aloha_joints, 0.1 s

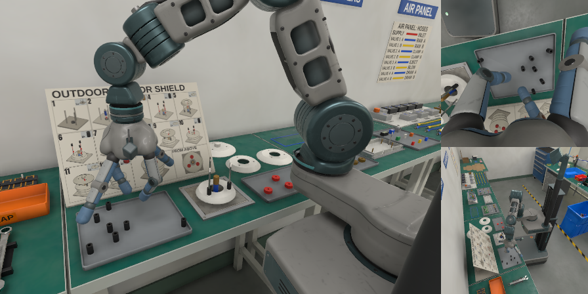R joints -12 -55 22 105 0 54 24, 365 387 97, -1 -1 -100, 72 69 -1, 26, tips 0 -22 157, 124 0 139, 0 23 157, -124 0 139. Torso joints 538. Base. Camera -136 396 411, 85 -34 -40, -35 -94 5
[-0.214, -0.967, 0.376, 1.833, -0.005, 0.943, 0.426, 0.16, 0.000, -0.022, 0.157, 0.124, 0.000, 0.139, 0.000, 0.023, 0.157, -0.124, 0.000, 0.139, 0.538, 0.000, 0.000, 0.000]

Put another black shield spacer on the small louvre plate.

[-0.255, -0.954, 0.477, 1.805, 0.002, 0.862, 0.442, 0.17, 0.000, -0.023, 0.157, 0.123, 0.000, 0.138, 0.000, 0.023, 0.157, -0.124, 0.000, 0.138, 0.538, 0.000, 0.000, 0.000]
